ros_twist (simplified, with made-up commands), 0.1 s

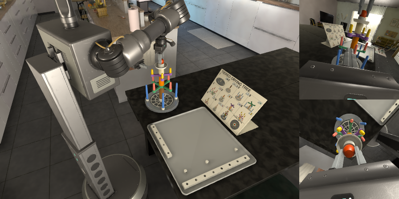R 547 -58 1163, 0 1 -100, -91 -42 -1, 33. L 578 130 1028, 6 -100 0, -100 -6 0, 0. Base. Camera -272 -827 1753, 52 57 -64, 71 -70 -5

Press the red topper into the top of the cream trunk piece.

right_twist: {linear: {x: 0.001, y: -0.002, z: 0.031}, angular: {x: 0.00, y: 0.00, z: 0.00}}
right_gripper: {position: 0.000}
left_twist: {linear: {x: 0.000, y: 0.000, z: 0.000}, angular: {x: 0.00, y: 0.00, z: 0.00}}
left_gripper: {position: 0.000}
cmd_vel: {linear: {x: 0.000, y: 0.000}, angular: {z: 0.00}}
